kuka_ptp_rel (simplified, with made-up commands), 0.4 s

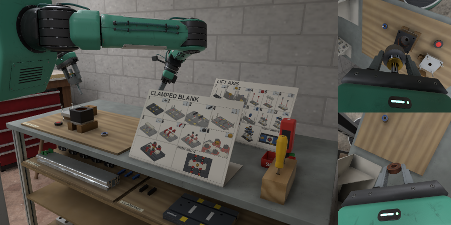R joints 87 53 -99 84 -65 76 -88, 615 -310 217, -17 40 -90, 92 39 0, 34. L joints 86 48 -91 114 -84 65 -118, 526 118 277, 1 -41 -91, 4 91 -41, 56. Torso joints 806. Base. Camera -552 -845 490, 89 37 -28, 38 -92 0

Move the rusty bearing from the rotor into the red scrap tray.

R: PTP_REL {A1 3.70, A2 -0.44, A3 -3.49, A4 -9.26, A5 -6.72, A6 4.28, A7 -13.58}
R: GRIP(0.2)
L: PTP_REL {A1 0.23, A2 0.03, A3 0.14, A4 0.08, A5 0.23, A6 0.21, A7 0.08}
L: GRIP(46.1)
SET_torso({t1 -2.6})
